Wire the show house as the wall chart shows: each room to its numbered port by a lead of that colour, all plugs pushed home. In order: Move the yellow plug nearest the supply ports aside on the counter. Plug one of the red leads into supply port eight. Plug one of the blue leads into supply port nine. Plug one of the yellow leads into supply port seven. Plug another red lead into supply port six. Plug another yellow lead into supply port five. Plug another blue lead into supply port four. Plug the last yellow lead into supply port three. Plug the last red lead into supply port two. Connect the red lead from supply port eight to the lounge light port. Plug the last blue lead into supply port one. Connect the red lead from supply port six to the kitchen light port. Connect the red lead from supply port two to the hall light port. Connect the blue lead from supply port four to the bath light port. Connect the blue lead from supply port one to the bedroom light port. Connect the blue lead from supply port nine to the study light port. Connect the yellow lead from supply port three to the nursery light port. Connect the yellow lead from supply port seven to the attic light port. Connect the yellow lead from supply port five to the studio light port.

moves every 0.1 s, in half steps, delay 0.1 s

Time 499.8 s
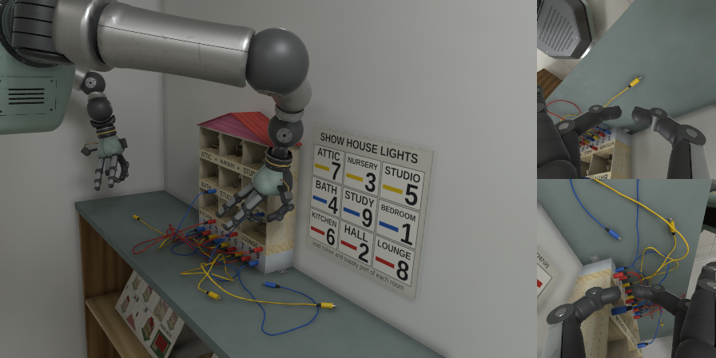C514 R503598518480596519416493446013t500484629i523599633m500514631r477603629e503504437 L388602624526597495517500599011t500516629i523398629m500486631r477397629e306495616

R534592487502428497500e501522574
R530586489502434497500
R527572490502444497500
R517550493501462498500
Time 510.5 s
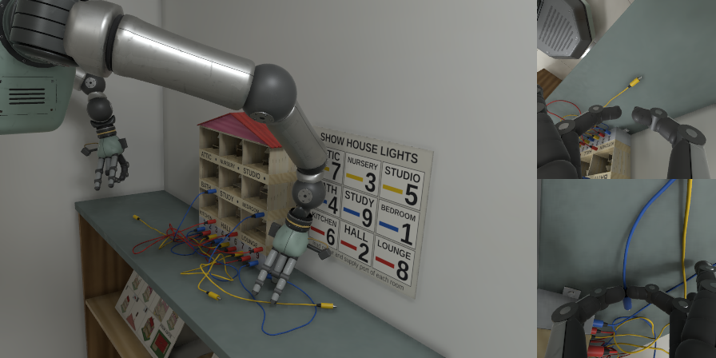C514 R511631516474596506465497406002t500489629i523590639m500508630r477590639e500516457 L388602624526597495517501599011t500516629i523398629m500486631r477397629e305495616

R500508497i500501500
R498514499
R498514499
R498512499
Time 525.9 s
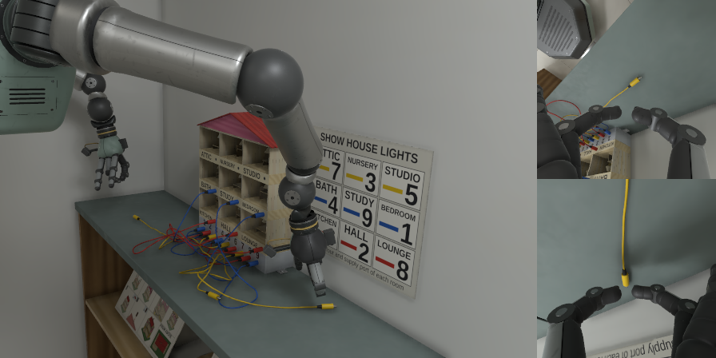C514 R532624493525597505489497599012t500485629i523602629m500514630r477601631e501510428 L388602624525597495517501599011t500516629i523398629m500486631r477397629e306495616

R498498496501500498500
hold
R498500499
hold
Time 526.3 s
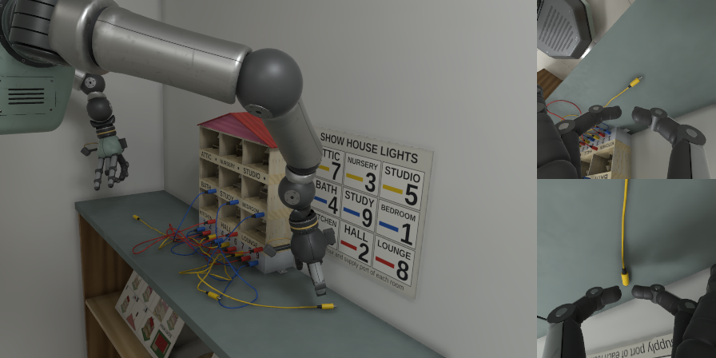C514 R532623492526597506489497599012t500485629i523602629m500514630r477601631e501510428 L388602624526597495517500599011t500516629i523398629m500486631r477397629e306495616

hold
R497498500
hold
hold
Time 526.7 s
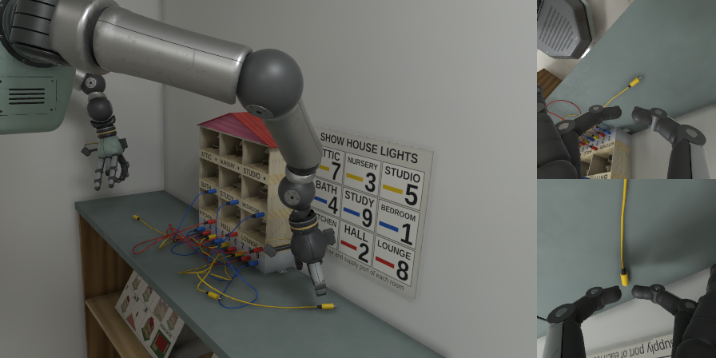C514 R532623493526596506489497599012t500485629i523602629m500514630r477601631e501510428 L388602624526597495517501599011t500516629i523398629m500486631r477397629e306495616

hold
R502504497500498500500
R507512493500496500500
R506524492
R503532495502498501500
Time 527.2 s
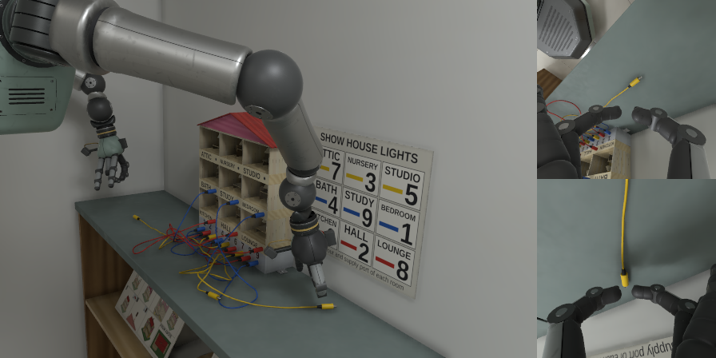C514 R533626492526597506488497599012t500485629i523602629m500514630r477601631e500512429 L388602624526597495517501599011t500516629i523398629m500486631r477397629e306495616

R501536498
R498536499
R498528499
R498520499
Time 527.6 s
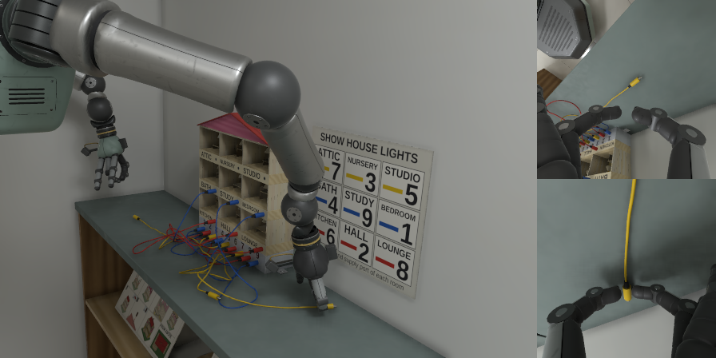C514 R534634492525597507487496599012t500485629i523602629m500514630r477601631e500516431 L388602624526597495517501599011t500516629i523398629m500486631r477397629e306495616

hold
R498504499
Rt500499501
hold
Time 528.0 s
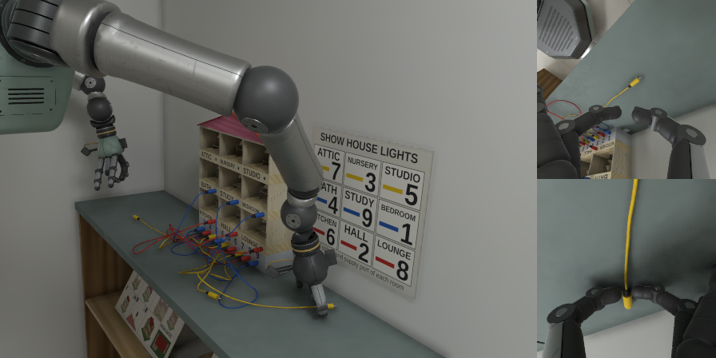C514 R534635492525597507487496599011t500485628i523603629m500514630r477601631e500516431 L388602624526597495517500599011t500516629i523398629m500486631r477397629e306495616

Rt500500502m500499501r500502498
Rt500504501m500496500
hold
Rm500495500
Rt500503501m500496500
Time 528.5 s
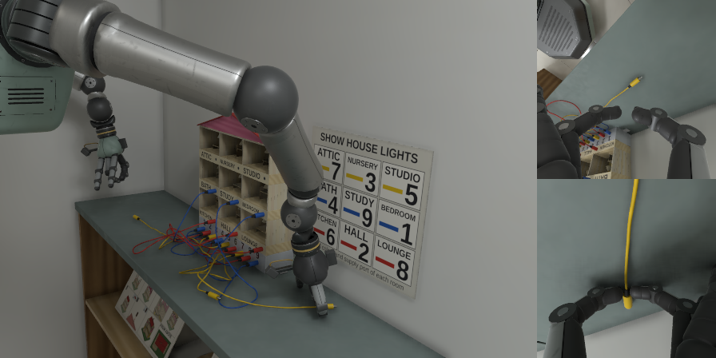C514 R534635492525597507487496599005t500488628i523603629m500511630r477600631e500516431 L388602624526597495517501599011t500516629i523398629m500486631r477397629e306495616

Rt500499501i500499501m500499500r500502498
Rt500501499i500496504m500497498r500499500
Ri500494505m500497497r500497503
R497502498t500502499i500494505m500496498r500495504
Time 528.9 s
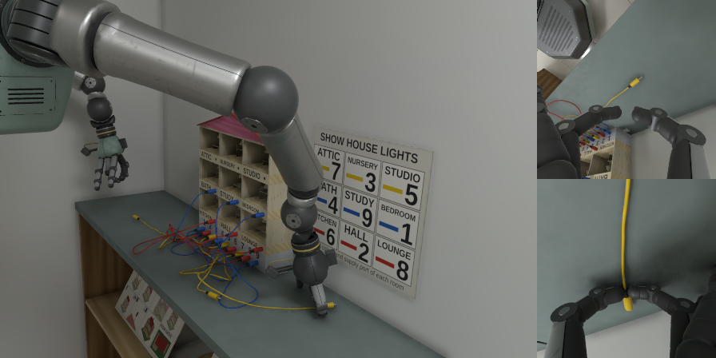C514 R534635492525597507487496599004t500488628i523603629m500509630r477598633e500516431 L388602624526597495517501599011t500516629i523398629m500486631r477397629e306495616

R497498498i500494505r500496503
R498494496498500499500i500494505r500496503
R500484497i500494505r500496503
R500478497t500503499i500494505
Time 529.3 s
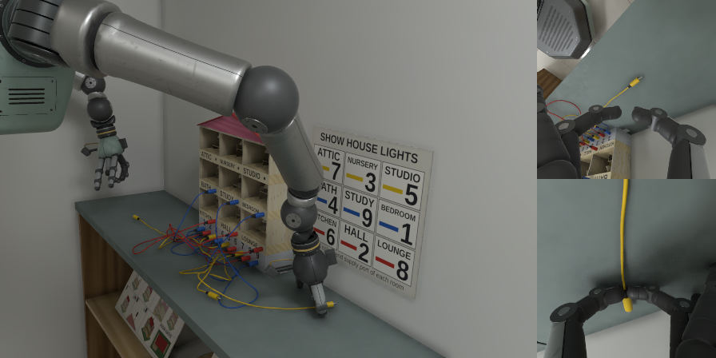C514 R534634492525597507487496599002t500488628i523599632m500508629r477593637e500516430 L388602624526597495517501599011t500516629i523398629m500486631r477397629e306495616

R498478499t500502499i500494505m500498499
R498486499t500501500i500494504m500499500r500501499
Ri500498501r500503498
R500498497i500501499r500504497
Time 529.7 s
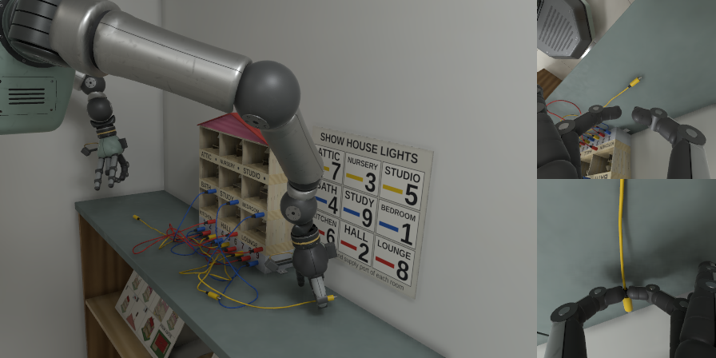C514 R534631492525597507487496599003t500488628i523591638m500509630r477591639e500514429 L388602624526597495517501599011t500516629i523398629m500486631r477397629e306495616

Ri500499500m500498499r500502498
Rt500502499r500502499
R497496498
R490488493
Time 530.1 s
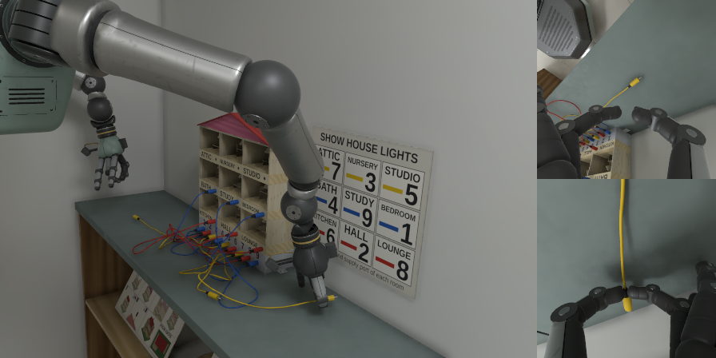C514 R534631492525597507487497599003t500488628i523590638m500509630r477592638e500514429 L388602624526597495517501599011t500516629i523398629m500486631r477397629e306495616

R483478490e501486488
R473460490502494501500i500501500e501474478
R460440494500486503500
R442424506501472506500
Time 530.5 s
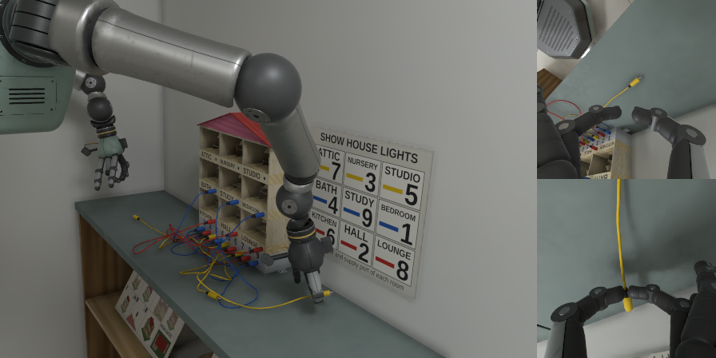C514 R529624490524597508484496599003t500489628i523591638m500509630r477593637e500509423 L388602624526597495517501599011t500516629i523398629m500486631r477397629e306495616

R426412518503460510500
R416410531504454512500
R410408544502452511500
R411408552501460508500e511464520
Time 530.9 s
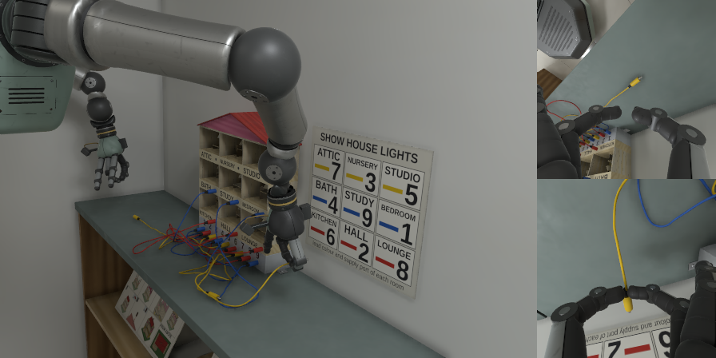C514 R512605496515598516455492589003t500489628i523591638m500509630r477594637e499501417 L388602624526597495517500599011t500516629i523398629m500486631r477397629e306495616

R418410557500474507500m500497499
R426410563499488504500i500499500
R435414567r500501499
R442428572i500498501e516462588
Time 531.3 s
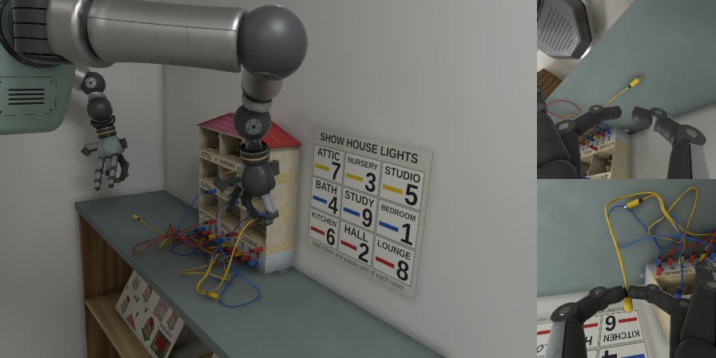C514 R495585509508598519441490580002t500489628i523590639m500508630r477594637e502494428 L388602624526597495517501599011t500516629i523398629m500486631r477397629e306495616

R444442576e513448600
R449462579m500498499r500503498e507452601
R453480577i500501500r500504497e498458604
R452490579e492470605
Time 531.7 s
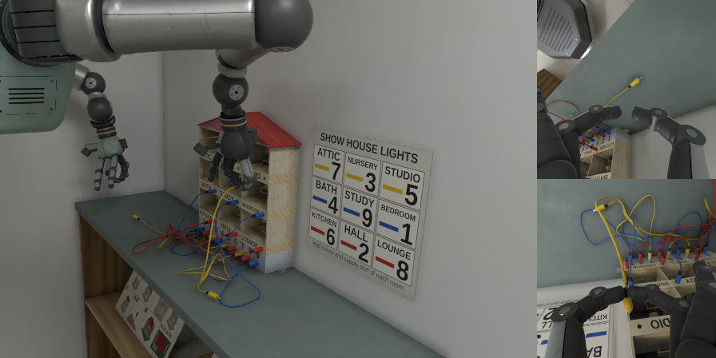C514 R483575526508598518441490580002t500489628i523589639m500508630r477592638e504483450 L388602624526597495517501599011t500516629i523398629m500486631r477397629e306495616

R453496577i500501499e488488597
R457500575e482498595
R465500571
R476500561
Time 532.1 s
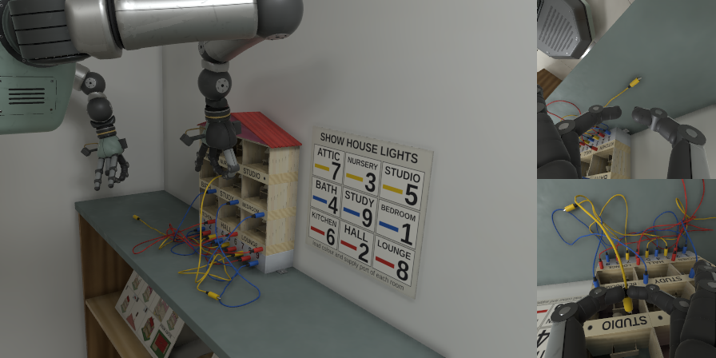C514 R474574543508598518441490580002t500489628i523590639m500508630r477593637e500481471 L388602624526597495517501599011t500516629i523398629m500486631r477397629e306495616

R492502546
R505504528
R510502514
R508500506
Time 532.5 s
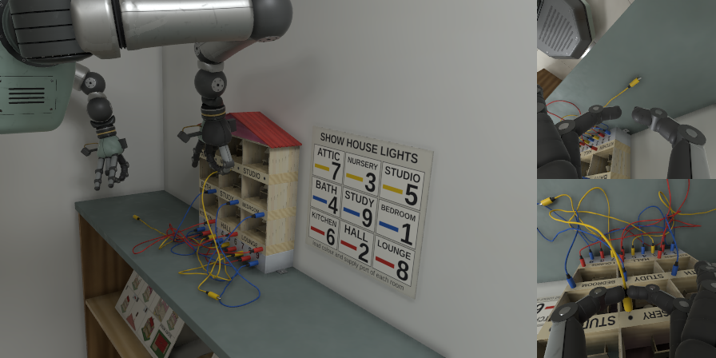C514 R472575553508598518441490580002t500489628i523590638m500508630r477593637e498482477 L388602624526597495517501599011t500516629i523398629m500486631r477397629e306495616

R504500501
R501500498t500501500m500497499
hold
hold
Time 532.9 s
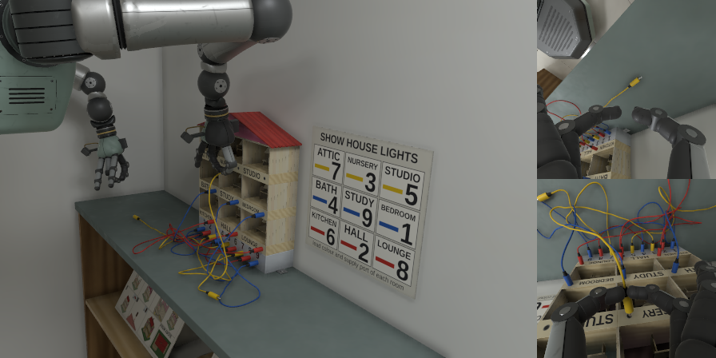C514 R473575554508598518441490580002t500489628i523590638m500508630r477593637e498483477 L388602624526597495517501599011t500516629i523398629m500486631r477397629e306495616

hold
Rt500502499
R501498496
R502498494
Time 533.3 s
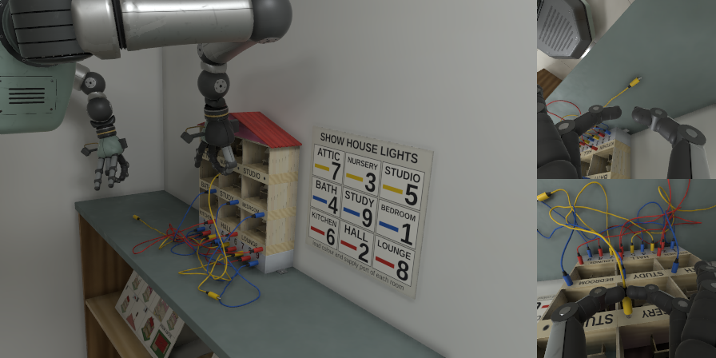C514 R473575554508598518441490580001t500489628i523590638m500508630r477593637e498483477 L388602624526597495517501599011t500516629i523398629m500486631r477397629e306495616

hold
hold
hold
R500502500
R502504501
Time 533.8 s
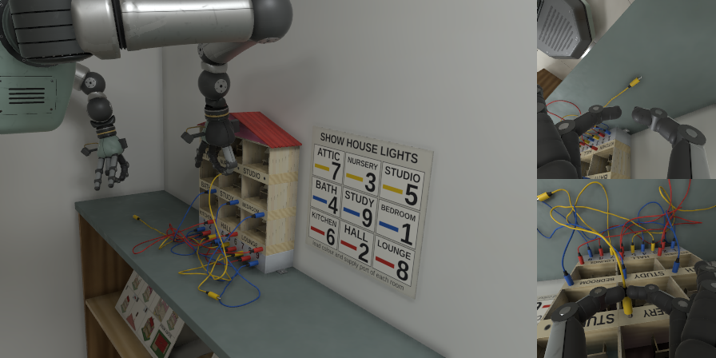C514 R474576554508598518441490580001t500489628i523590638m500508630r477593637e498483477 L388602624526597495517501599011t500516629i523398629m500486631r477397629e306495616

R503506502
R507506505
R508506503
R509504501
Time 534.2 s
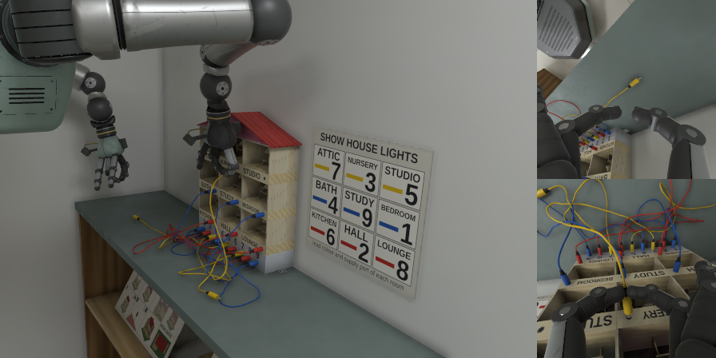C514 R475577555508598518441490580001t500489628i523590638m500508630r477593637e498484478 L388602624526597495517501599011t500516629i523398629m500486631r477397629e306495616

R506502502
hold
R501498498
hold
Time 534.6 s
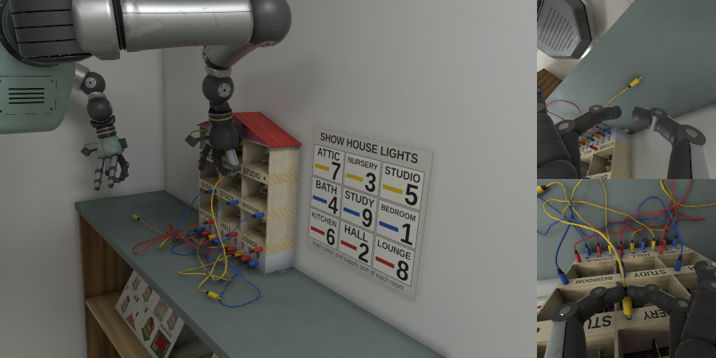C514 R476578556508598518441490580001t500489629i523590638m500508631r477593637e498484478 L388602624526597495517501599011t500516629i523398629m500486631r477397629e306495616

hold
R502494497502498497500
R500490497503498495500t500503499i500499501m500496498
R500486497505498493500i500497502r500501499
R500484497507496493500t500504498i500495503m500495497r500499500
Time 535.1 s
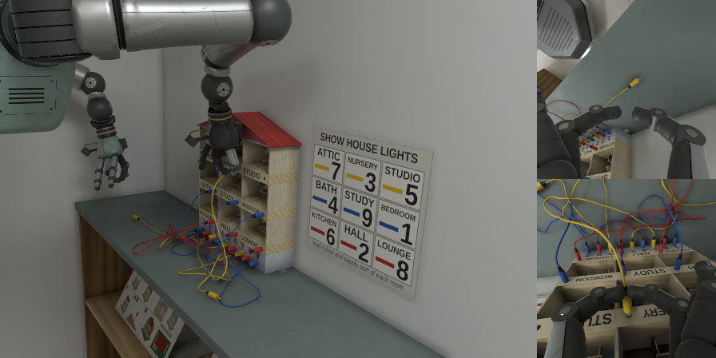C514 R476577556510598520440490580002t500489629i523590639m500508631r477593637e498483478 L388602624526597495517501599011t500516629i523398629m500486631r477397629e306495616

R501486498506498495500i500493504m500494497r500498501
R503490502502498497500i500493504r500499501
R508492506i500493503
R513494509501500498500i500495502r500501499
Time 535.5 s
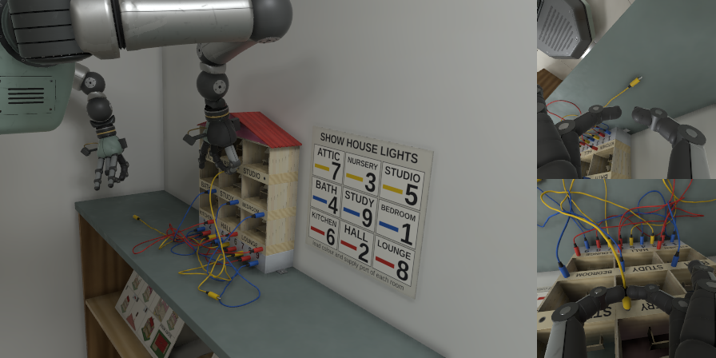C514 R476575556512597523438490578002t500489629i523583643m500508631r477588641e498482477 L388602624526597495517500599011t500516629i523398629m500486631r477397629e306495616

R516494512
R518494513
R515494510
R514494508
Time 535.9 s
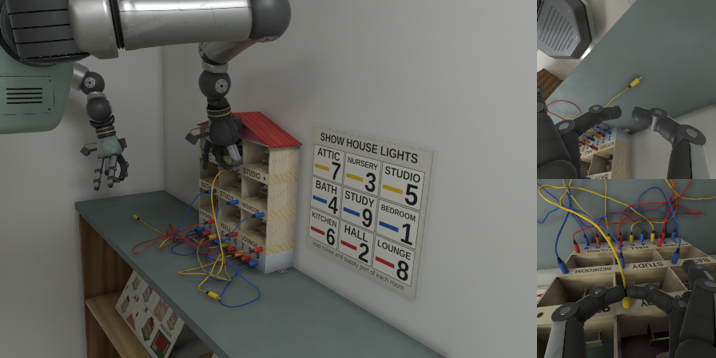C514 R477574557513597522438490578002t500489629i523579644m500508631r477585643e498483477 L387602624526597495517500599011t500516629i523398629m500486631r477397629e306495616

Ri500499501m500494496
hold
hold
R511496505
R506496502
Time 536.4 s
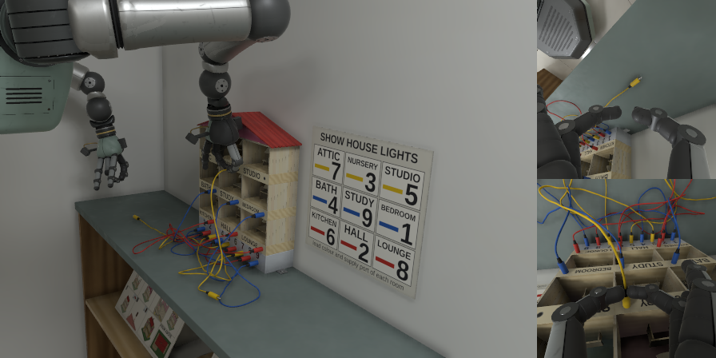C514 R477574557513597523438490578002t500489629i523578645m500508631r477584643e498483477 L387602624526597495517500599011t500516629i523398629m500486631r477397629e306495616

R501498498500500500500
R498498496t500503498m500495497r500504498
R496498495500498500500t500501499m500498499r500501499e498492503
R495498494t500499500m500501500r500499500
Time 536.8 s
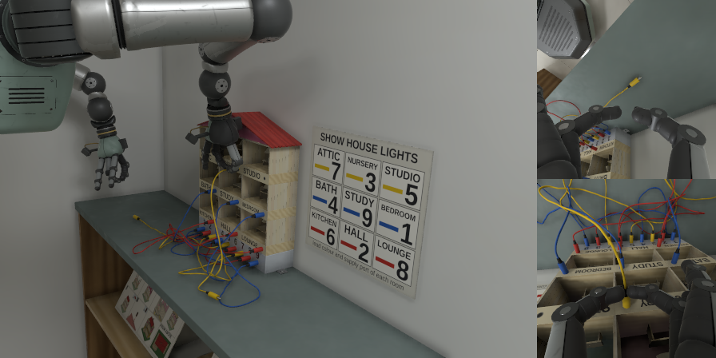C514 R477574557513597522438490578002t500489629i523578645m500508631r477586642e498482477 L388602624526597495517501599011t500516629i523398629m500486631r477397629e306495616

R493494493r500499501
R491492491t500499500
R488488489t500497500i500506497m500504500r500504498
R485484487t500496500i500514492m500505500r500510493
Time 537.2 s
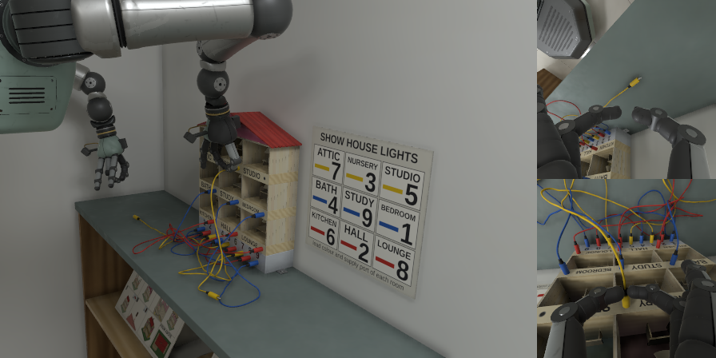C514 R475573555513597523438490578004t500487629i523579645m500509631r477586642e498481477 L388602624526597495517501599011t500516629i523398629m500486631r477397629e306495616

R486482482t500497500i500514492r500508494
R487480474500498500500i500513491m500503500r500511492
R497484456500492500500i500511492r500509493
R506490436498488499500i500509493
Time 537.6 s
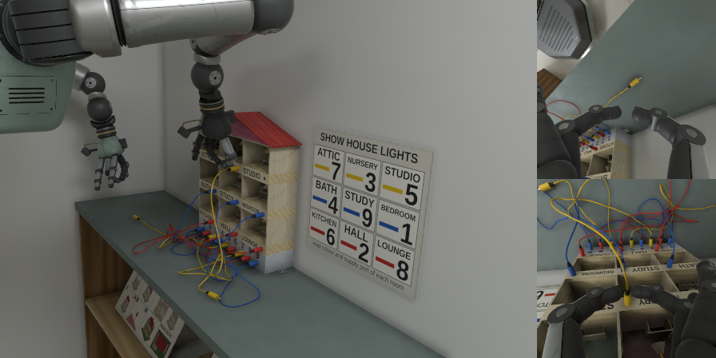C514 R473569550512597523436490576012t500485629i523595635m500514631r477595636e499479472 L388602624526597495517501599011t500516629i523398629m500486631r477397629e306495616

R518494412498482499500
R527498396500478497500i500504497r500504497
R533500388498476496500e513500382
R532500386497476498500r500504497e502502376
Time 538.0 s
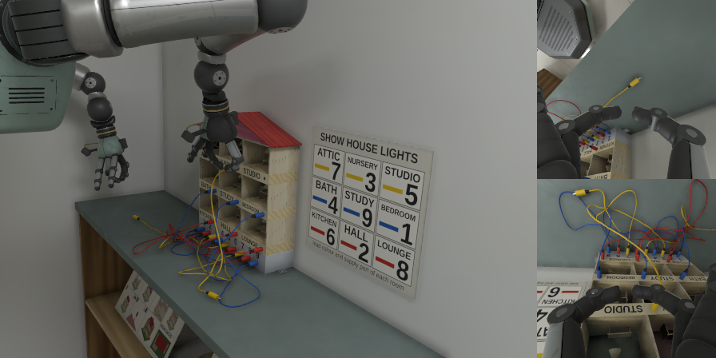C514 R478569529511596524424492565012t500485629i523603629m500514631r477599633e503479449 L388602624526597495517501599011t500516629i523398629m500486631r477397629e306495616

R532498386497476498500r500504496e493510365
R532502386497476498500e482518360
R531514387497476498500r500503497e470528366
R531528387498474496500r500503498e457538364
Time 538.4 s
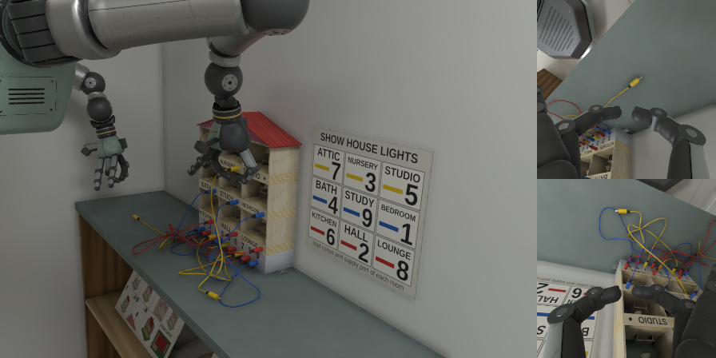C514 R486570504508597524413495550012t500484629i523603629m500514631r477599632e499483418 L388602624526597495517501599011t500516629i523398629m500486631r477397629e306495616

R532552386500474497500e442544368
R532572386500476497500r500503497
R532586386498476496500
R528592388498474496500
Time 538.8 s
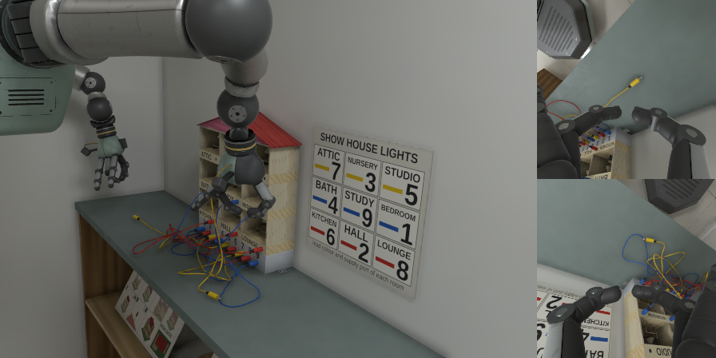C514 R493585479506597525406497533012t500484629i523603629m500514631r477602629e484493391 L388602624526597495517500599011t500516629i523398629m500486631r477397629e305496616

R527586399501476496500
R522570417501482496500
R514548442500488497500
R510528465500492497500 L500500497
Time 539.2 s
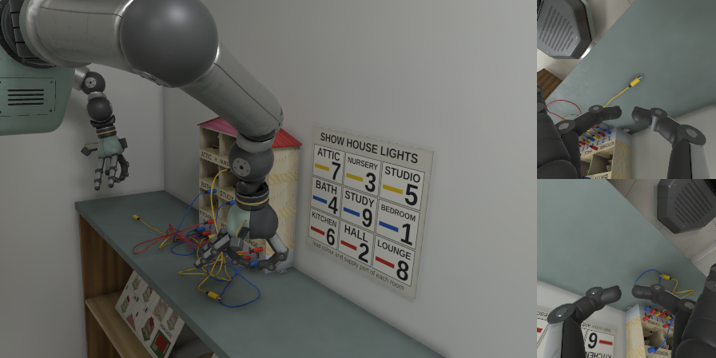C514 R498600461504596526402499519012t500484629i523603629m500514631r477603629e473497379 L388602624526597495517500599011t500516629i523398629m500486631r477397629e306496616

R504512483 L506500487500502500500
L516498474500504500500
R498498499500500500500 L533498450500506500500
L550498425500510500500
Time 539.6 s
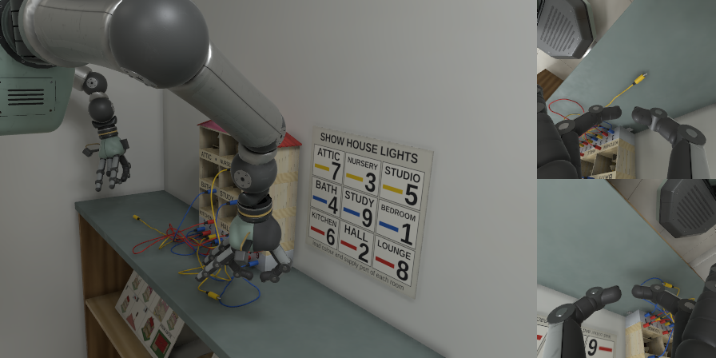C514 R499602459504597526401500517012t500484629i523603629m500514631r477603629e472497379 L392602618525597494520501598011t500516629i523398629m500486631r477397629e309496618

L564498406500512500500e575500526
L570500395498514499500e592500526
L573498390498514499500e606500524
L572498392499514502500
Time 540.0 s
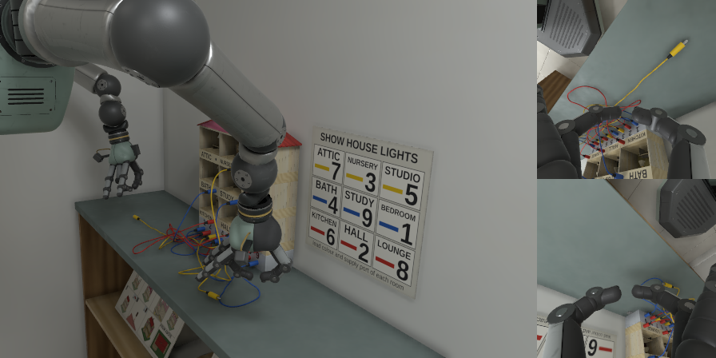C514 R499602459504597526401500517012t500484629i523603629m500514631r477603629e472497379 L408602596525597492529501596011t500516629i523398629m500486631r477397629e329496623

L572498392499516502500
L570498390498516499500
L572498392498514499500e631510488
L571498393498514499500e633510474
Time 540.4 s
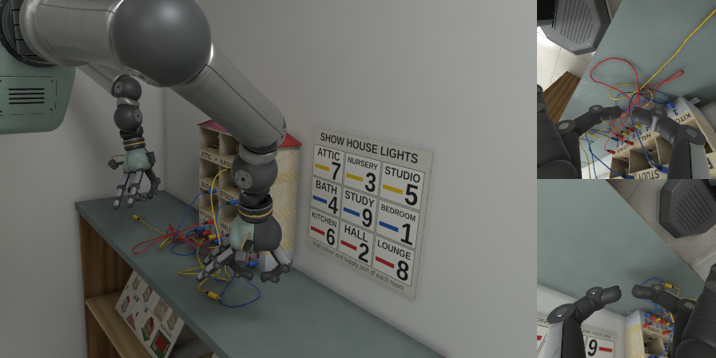C514 R499602459504597526401500517012t500484629i523603629m500514631r477603629e472497379 L424602572523597488540502592011t500516629i523398629m500486631r477397629e357499623

L571498393498514499500e630514462
L572498392497514500500e627512453
R497498500 L571498393500514500500
L570498395500516500500
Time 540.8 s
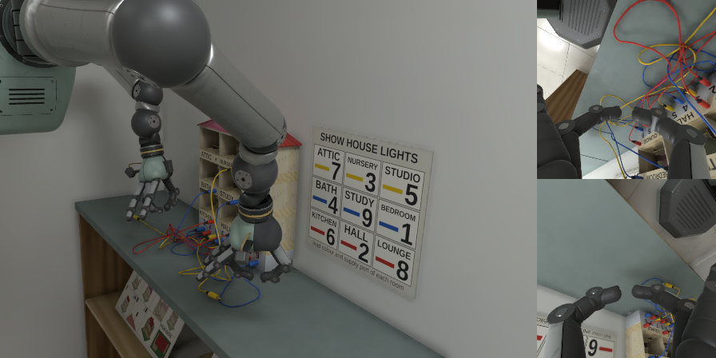C514 R499602459504597526401500517012t500484629i523603629m500514631r477603629e472497379 L441602548521597485550502587011t500516629i523398629m500486631r477397629e386501613

L571504393498516499500
L570514395498514499500
L570536395500514500500e590532404
L571558393498514499500e581544393
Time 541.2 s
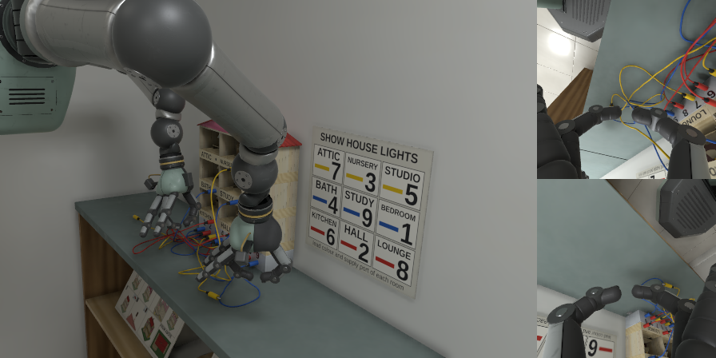C514 R499602459504597526401500517012t500484629i523603629m500514631r477603629e472497379 L458607524518597483560503580011t500516629i523398629m500486631r477397629e408507593

L563570405498512499500e561550396
L552572419498510499500
L537554445500508497500
L520532468
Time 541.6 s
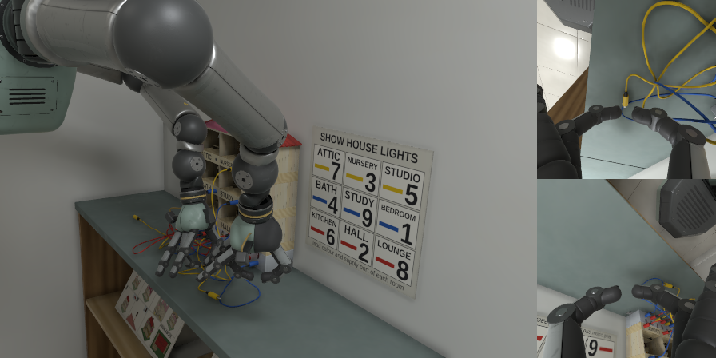C514 R499602458504597526401500517012t500484629i523603629m500514631r477603629e472497379 L470622506517597480566504575011t500516629i523398629m500486631r477397629e418517573

L508514489501502498500
hold
hold
hold
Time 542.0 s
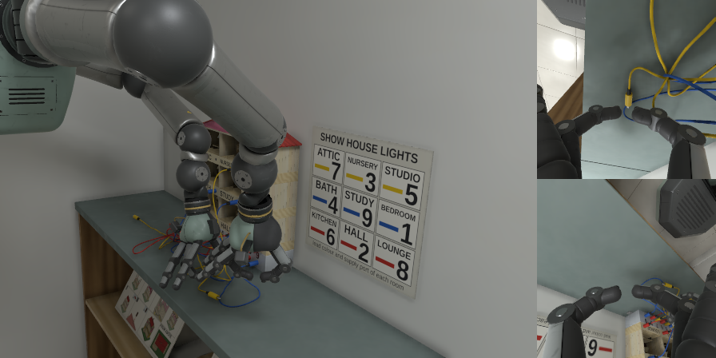C514 R499602459504597526401500517012t500484629i523603629m500514631r477603629e472496379 L472623505517597481567503574011t500516629i523398629m500486631r477397629e419519570

hold
hold
R496498502 L496498502
R495498504 L495500504
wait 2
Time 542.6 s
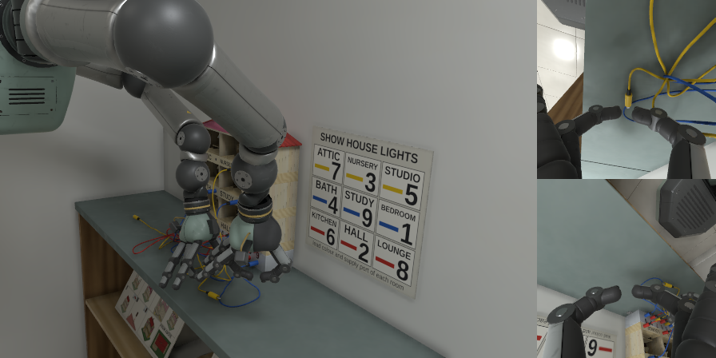C514 R499602459504597526401500517012t500484629i523603629m500514631r477603629e473496379 L471624505517597481567503574011t500516629i523398629m500486631r477397629e419519571

hold
L498502499497496500500
L500510497497492500500
L500520500500494500500
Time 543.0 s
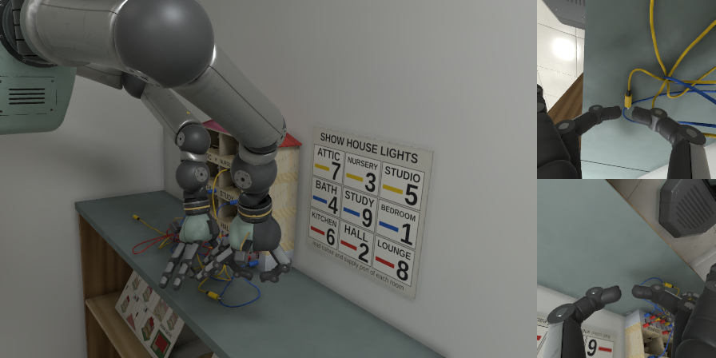C514 R499602459504597526401500517012t500484629i523603629m500514631r477603629e473496379 L472624505517596480565504576011t500516629i523398629m500486631r477397629e419520570

L499530502500496500500
L497534500
L498532499
L498524499
